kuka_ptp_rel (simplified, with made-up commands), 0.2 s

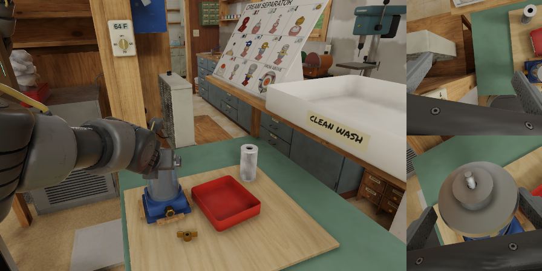R joints 81 61 -110 116 -18 2 -112, 492 -203 164, 29 73 -62, 93 -37 -1, 110. L joints 153 -11 -125 72 -70 43 140, 564 25 604, 49 15 -86, -33 -88 -34, 110. Torso joints 867. Base. Camera 396 -792 521, 34 84 -42, 92 -38 -3

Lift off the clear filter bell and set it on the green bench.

R: PTP_REL {A1 -0.98, A2 -1.70, A3 0.20, A4 -0.92, A5 0.69, A6 -0.82, A7 0.03}
